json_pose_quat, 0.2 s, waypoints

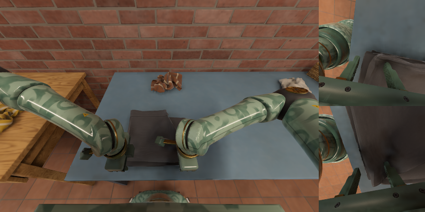R 278 -85 52, -1 0 -100, 100 2 -1, 56. L 278 129 53, 0 0 -100, 100 0 0, 56. Base. Head 0 50. Camera 168 0 505, 64 0 -77, 0 -100 0
{"right": {"position": [0.278, -0.085, 0.052], "rotation": [0.002, -0.699, -0.715, 0.004], "gripper": 0.056}, "left": {"position": [0.278, 0.129, 0.053], "rotation": [0.001, -0.705, -0.709, 0.000], "gripper": 0.056}, "base": [0.000, 0.000, 0.000], "head": [0.001, 0.872]}

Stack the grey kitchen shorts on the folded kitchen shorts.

{"right": {"position": [0.283, -0.085, 0.067], "rotation": [0.037, -0.699, -0.713, 0.038], "gripper": 0.058}, "left": {"position": [0.283, 0.129, 0.073], "rotation": [0.018, -0.705, -0.709, 0.018], "gripper": 0.058}, "head": [-0.015, 0.877]}
